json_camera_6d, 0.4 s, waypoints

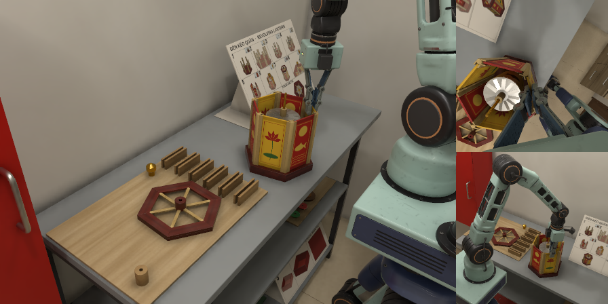R 233 -125 1120, -4 84 54, 99 -2 11, 4. Base. Camera 1501, 4 -84 -55
{"arm": {"position": [0.233, -0.125, 1.120], "rotation": [-0.104, -0.538, 0.836, 0.994, -0.023, 0.108], "gripper": 0.004}, "base": [0.000, 0.000, 0.000]}

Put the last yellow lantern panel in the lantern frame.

{"arm": {"position": [0.232, -0.124, 1.120], "rotation": [-0.104, -0.539, 0.836, 0.994, -0.023, 0.109], "gripper": 0.000}, "base": [0.000, 0.000, 0.000]}
